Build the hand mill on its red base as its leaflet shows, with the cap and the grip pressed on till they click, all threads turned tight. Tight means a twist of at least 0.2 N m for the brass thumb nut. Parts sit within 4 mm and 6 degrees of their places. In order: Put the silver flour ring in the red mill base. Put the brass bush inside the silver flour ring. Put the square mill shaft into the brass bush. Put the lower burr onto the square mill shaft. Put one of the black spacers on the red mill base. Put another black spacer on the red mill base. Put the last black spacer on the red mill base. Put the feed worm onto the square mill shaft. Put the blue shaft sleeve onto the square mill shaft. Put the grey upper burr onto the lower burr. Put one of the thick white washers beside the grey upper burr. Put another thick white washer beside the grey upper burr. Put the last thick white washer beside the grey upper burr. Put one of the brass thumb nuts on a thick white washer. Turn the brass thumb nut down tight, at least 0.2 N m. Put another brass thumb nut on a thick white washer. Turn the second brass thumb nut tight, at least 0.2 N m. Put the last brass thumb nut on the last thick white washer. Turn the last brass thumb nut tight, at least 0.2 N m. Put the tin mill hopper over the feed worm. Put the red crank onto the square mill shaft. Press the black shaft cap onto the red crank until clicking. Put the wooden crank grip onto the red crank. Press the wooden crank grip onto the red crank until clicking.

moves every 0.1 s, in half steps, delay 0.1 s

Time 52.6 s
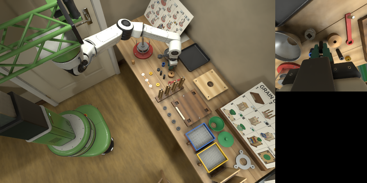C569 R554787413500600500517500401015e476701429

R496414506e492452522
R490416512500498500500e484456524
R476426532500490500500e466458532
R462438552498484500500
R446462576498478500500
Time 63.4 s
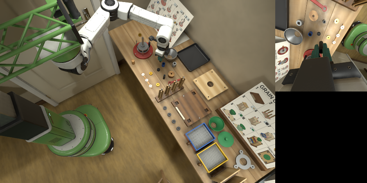C569 R530752412500600500450500413014e455681445

R427490596e400538523
R425498596e398538517
R425500596
R425500598
R427500598
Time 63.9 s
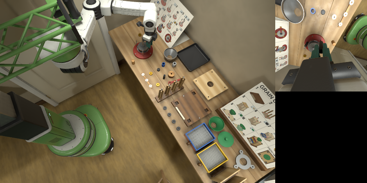C569 R509750441500600500450500413014e429687449

R427502598e422492502
R427510596e430494498
R432522590e440506494
R448544568e458522492
R466562544e476530492
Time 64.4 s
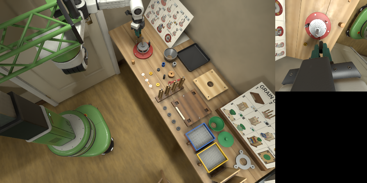C569 R492758463500600499450500413014e412689449

R484562522
R494550508
R498530502
hold
hold
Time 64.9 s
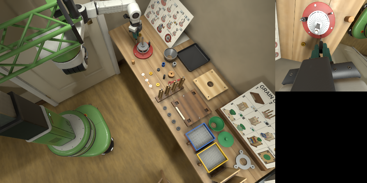C569 R491767465500600500450500413014e411694447

hold
R502504498
R502508498
R500510498
R500510500
R500512500
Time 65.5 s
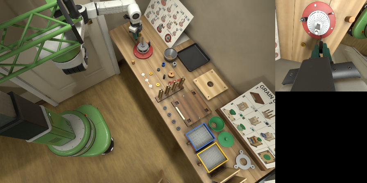C569 R491768464500600500450500413014e411695447

R500510500
R500506500
hold
hold
hold
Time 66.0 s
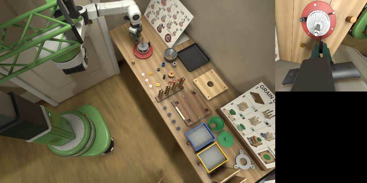C569 R491770465500600500450500413014e412696447

R500508500
R500518500
R500518498
R500512498
R500510500
R500510500
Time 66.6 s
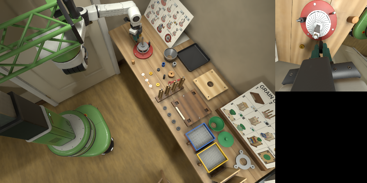C569 R491774465500600500450500413014e412699446

hold
hold
hold
R500512500
R500526500
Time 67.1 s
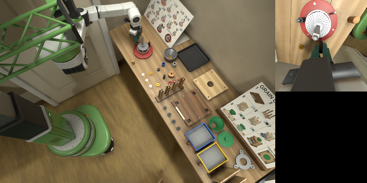C569 R491775465500600500450500413014e412700446

R500538500e506516496
R500542500e506516496
R500544498e508522494
R500542498e506520494
R500534500
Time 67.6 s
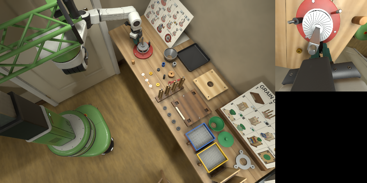C569 R491786464500600500450500413014e414705445

R500526500
R500512500
hold
hold
R500500500500500500516
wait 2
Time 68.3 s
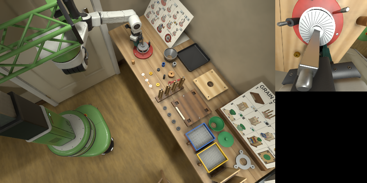C569 R491790465500600500450500413014e415707444

hold
hold
hold
hold
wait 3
R500472500
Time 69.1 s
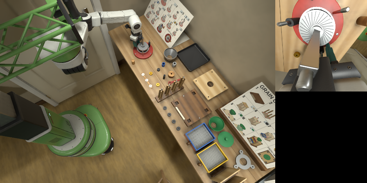C569 R491790465500600500450500413030e415707444

R500444500
R498422500
R500414498
R502408498e492446514
R504408494
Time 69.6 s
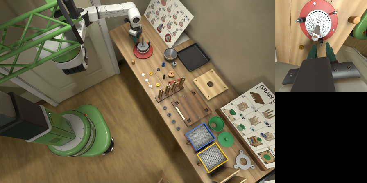C569 R491771464500600500450500413030e412696447

R514412482500494500500
R528424462500488500500
R548446434498472500500
R566468410498458500500e558492506
R575486398500452502500e574498504
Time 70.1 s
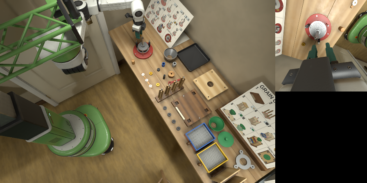C569 R501754451500600500468500405030e418689449

R577494396500454502500e582504500
R577500396500454500500e588512494
R579500396500454500500e592514488
R579500394500454500500e596514483
R577500394500454500500e602514475
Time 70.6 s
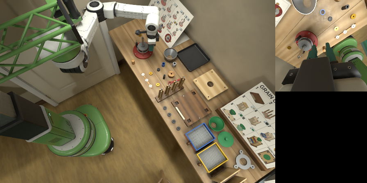C569 R522753423500600500510500401030e443691447

R577502394500454500500e600514469
R577506398500454498500e598514463
R566526410500458498500e586522458
R554548426500464500500e568534458
R536570450498478500500e542544464
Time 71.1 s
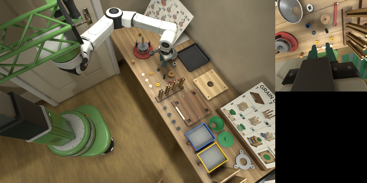C569 R540759398499600500547501412030e467697437

R518582474e520544474
R506588492500500498500
R502588498
R500576500
R498556500
